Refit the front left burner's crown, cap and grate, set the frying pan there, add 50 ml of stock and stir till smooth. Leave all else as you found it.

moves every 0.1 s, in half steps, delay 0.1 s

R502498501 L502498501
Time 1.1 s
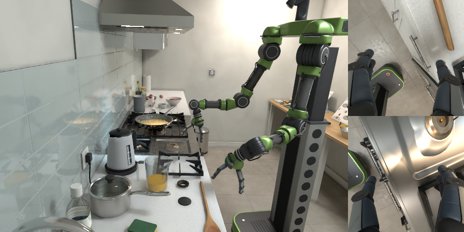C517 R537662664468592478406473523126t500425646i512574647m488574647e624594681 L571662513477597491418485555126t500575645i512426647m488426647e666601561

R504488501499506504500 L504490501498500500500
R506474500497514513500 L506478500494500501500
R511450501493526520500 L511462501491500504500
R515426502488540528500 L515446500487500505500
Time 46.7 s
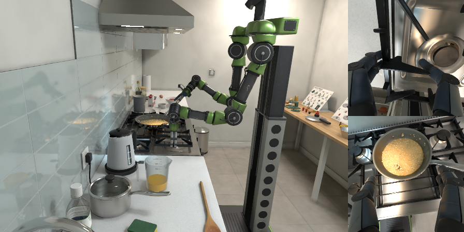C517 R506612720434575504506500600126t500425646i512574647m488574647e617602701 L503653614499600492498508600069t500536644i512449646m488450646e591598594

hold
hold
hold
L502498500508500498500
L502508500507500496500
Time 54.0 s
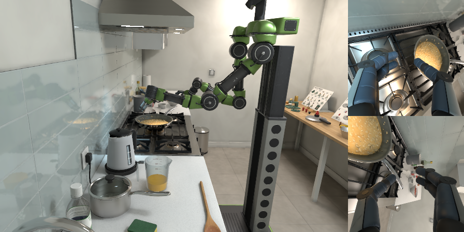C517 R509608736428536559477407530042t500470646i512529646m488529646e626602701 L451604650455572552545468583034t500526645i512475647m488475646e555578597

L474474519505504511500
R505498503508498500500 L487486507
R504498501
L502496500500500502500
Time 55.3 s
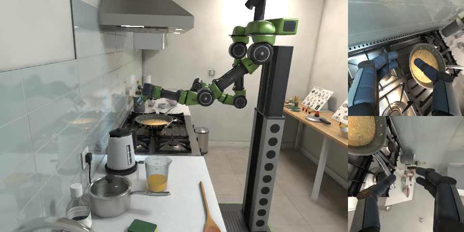C517 R510606743427531561476405519042t500470646i512529646m488529646e628602709 L445600659451567556550469581034t500526645i512475647m488475646e550572607

B500454499
B500464499
L502498483 B500479500
hold
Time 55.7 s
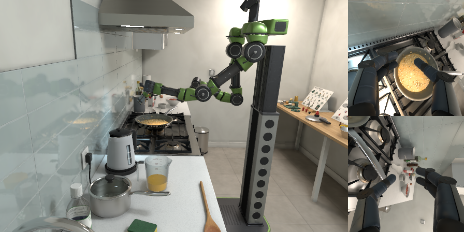C517 R509608767427532561476405521042t500470646i512529646m488529646e628602728 L445600684452568555550470581034t500526645i512475647m488475646e549573626

hold
hold
hold
hold
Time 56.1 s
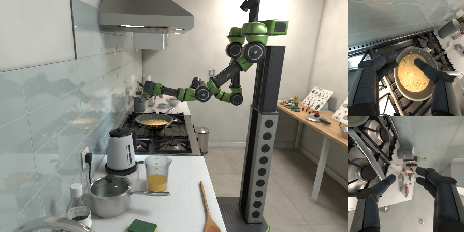C517 R509607764427531561476405519042t500470646i512529646m488529646e628602729 L445600681451567556550469581034t500526645i512475647m488475646e549572628

hold
hold
hold
hold
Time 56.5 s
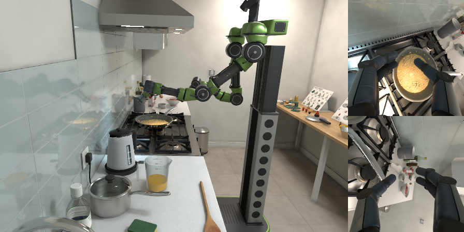C517 R509607767427531561476405520042t500470646i512529646m488529646e628602730 L444600684452568556550470581034t500526645i512475647m488475646e549572628

hold
hold
hold
hold
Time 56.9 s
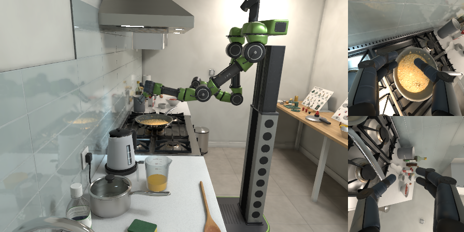C517 R509607766427531561476405520042t500470646i512529646m488529646e628602730 L445600683451567556550469581034t500526645i512475647m488475646e549572628

hold
R502506500e496508501 L502504500e498504500
R501518498e496520501 L503518497e498516500
R503536497e498536500 L503536497e498532500
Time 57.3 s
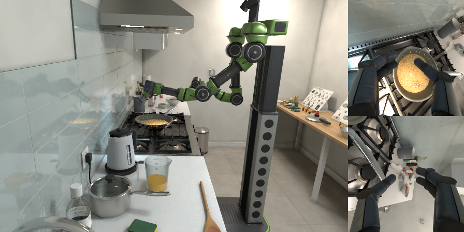C517 R509608767427531561476405520042t500470646i512529646m488529646e628603730 L444600683451567556550469581034t500526645i512475647m488475646e549573628

R502552500e500548500 L503552497e498544500
R502564500e502554500 L502564500e498550500
R502562500e500556500 L502562500e498552500
R502556500e498556500 L502556500e498552500
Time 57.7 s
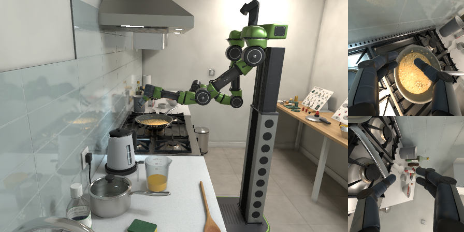C517 R509616766427531561476405520042t500470646i512529646m488529646e628610730 L445609683451567556550469581034t500526645i512475647m488475646e549581628

R504554499e498556500 L504554499e498552500
R504552499e496556501 L504552499e498552500
R504554499e496556501 L504554499e496552501
R502554500e496556501 L502552500e496552501
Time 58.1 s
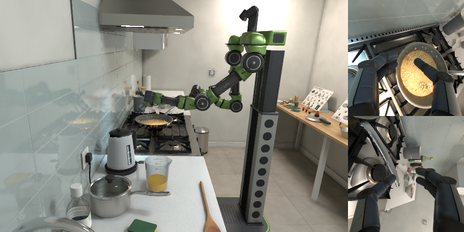C517 R510626766427531561476405520042t500470646i512529646m488529646e628619730 L445618683451567556550469581034t500526645i512475647m488475646e549590628

R502554500e496556501 L502552500e496552501
R502548500e494556501 L502548500e496552501
R502538500e492554500 L502538500e496550501
hold
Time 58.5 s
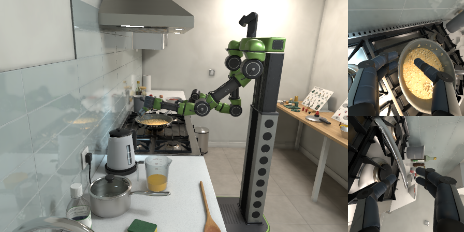C517 R510634766427531561476405520042t500470646i512529646m488529646e628628730 L444627683452567556550469581034t500526645i512475647m488475646e549599628

hold
L504500499
hold
hold
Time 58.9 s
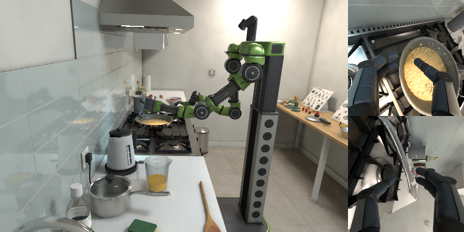C517 R509636766427531561476405520042t500470646i512529646m488529646e627631730 L444629683451567556550469581034t500526645i512475647m488475646e549601628

hold
hold
R497502503 L502510500
R492504508 L504522501
R485508514 L505538503
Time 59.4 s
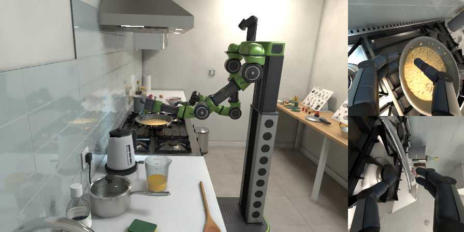C517 R509636766427531561476405520042t500470646i512529646m488529646e627631730 L445629683451567556550469581034t500526645i512475647m488475646e549601628

R480510517 L507550504
R478510520 L507554504
R478510520 L508554506
R480508517 L508550508
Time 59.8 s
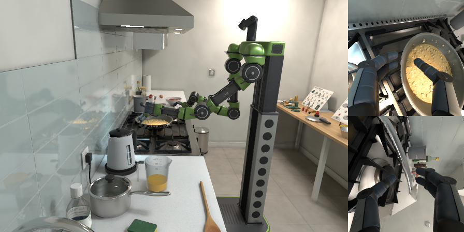C517 R506638770427531561476405520042t500470646i512529646m488529646e623631730 L445638684452567556550469581034t500526645i512475647m488475646e550602628

R480508517 L509546510
R482508517 L511542510
R482506517 L511540510
R483506515 L511536510
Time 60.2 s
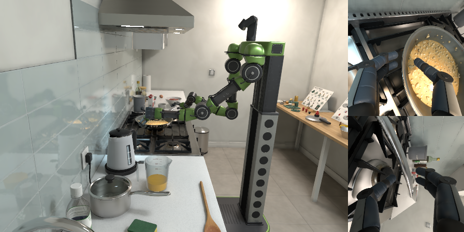C517 R502639772427531561476405520042t500470646i512529646m488529646e620631730 L446645685451567556550469581034t500526645i512475647m488475646e550602629

R487506514 L508528508
L505516505
L504508501
R500498500
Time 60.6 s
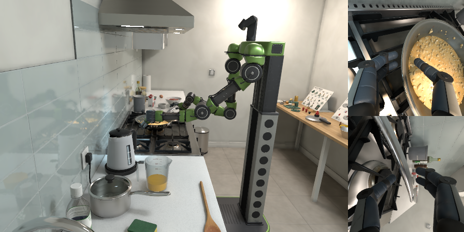C517 R500641775427531561476405520042t500470646i512529646m488529646e618631730 L447650687451567556550469581034t500526645i512475647m488475646e550602630

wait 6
R501498498 L503496497
hold
hold
hold
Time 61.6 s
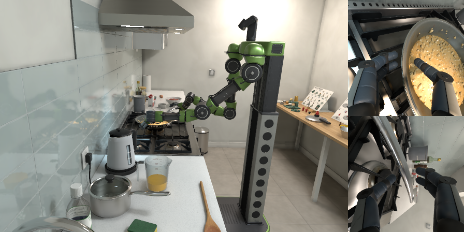C517 R499641775427531561476405520042t500470646i512529646m488529646e618631730 L447650687451567556550469581034t500526645i512475647m488475646e550602630

Rt500504500i500496500m500496500 Lt500496500i500504500m500504500
Rt500505500 Li500505500
Rt500505500i500495500m500495500 Lt500495500i500505500m500505500
Rt500505500i500496500m500496500 Lt500495500i500505500m500505500
Rt500505500i500496500m500496500 Lt500496500i500505500m500505500
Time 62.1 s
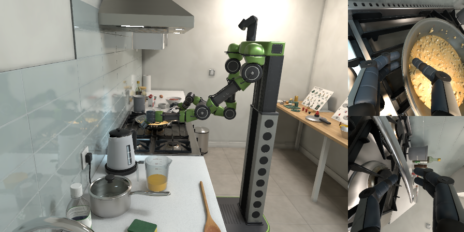C517 R499641774427531561476405520033t500475646i512524646m488524646e618631730 L447650687451567556550469581025t500521645i512479647m488479646e550602629

Rt500505500i500496500m500496500 Lt500495500i500505500m500505500
Rt500505500i500496500m500496500 Lt500495500i500505500m500505500
Rt500505500i500496500m500496500 Li500505500m500505500
Rt500505500i500496500m500496500 Lt500495500i500505500m500505500
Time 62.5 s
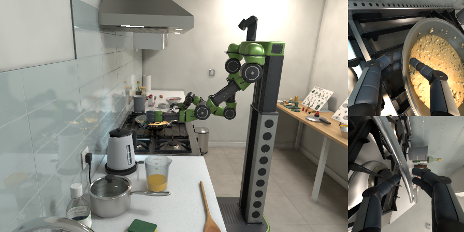C517 R499641774427531561476405520021t500482646i512519646m488519646e618631730 L447650687451567556550469581012t500515645i512486647m488486646e550602629

Rt500505500i500496500m500496500 Lt500495500i500505500m500505500
Rt500505500i500496500m500496500 Li500505500m500505500
Rt500505500i500496500m500496500 Lt500495500i500505500m500505500
Rt500503500i500496500m500501500 Lt500495500i500505500m500505500
